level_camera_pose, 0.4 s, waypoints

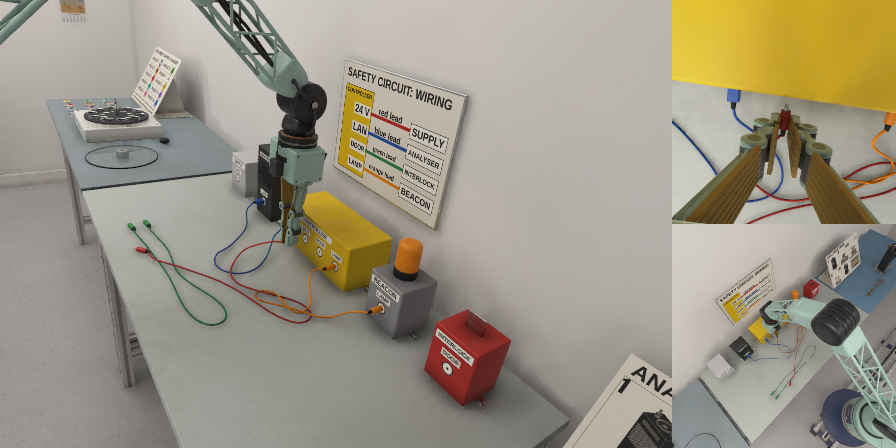R -57 554 986, -2 100 -1, 56 0 -83, 12. Base. Camera 626, 5 46 89, 99 -11 0
R486639496498600499556500417012 B500500500

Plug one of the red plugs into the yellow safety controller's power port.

R487639497500600500556500417000
